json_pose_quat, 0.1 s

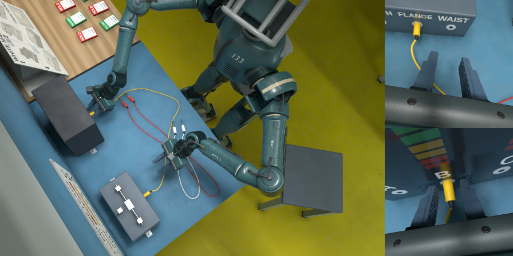R 666 -88 856, 68 15 -72, 20 -98 -1, 32. L 502 251 930, 71 3 -70, 4 -100 0, 32. Base. Camera 613 500 2227, -22 -25 -94, -90 41 10
{"right": {"position": [0.666, -0.088, 0.856], "rotation": [0.042, -0.922, -0.094, -0.373], "gripper": 0.032}, "left": {"position": [0.502, 0.251, 0.930], "rotation": [0.007, -0.923, -0.018, -0.385], "gripper": 0.032}, "base": [0.000, 0.000, 0.000]}

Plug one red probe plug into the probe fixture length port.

{"right": {"position": [0.652, -0.093, 0.875], "rotation": [0.042, -0.921, -0.089, -0.377]}, "left": {"position": [0.496, 0.197, 0.929], "rotation": [-0.033, -0.921, 0.074, -0.380]}}
